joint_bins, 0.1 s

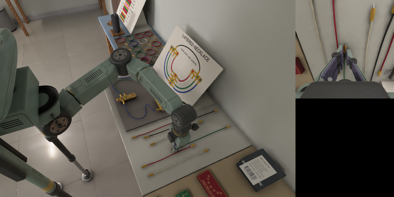R joints -29 100 92 105 81 85 -77, 679 -197 818, 0 0 -100, -3 100 0, 7. Torso joints 610. Base. Camera 441 -496 1593, 21 61 -77, 94 -35 -2

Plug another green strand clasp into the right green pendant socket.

125 132 122 130 123 130 128 0 128 128 128 128
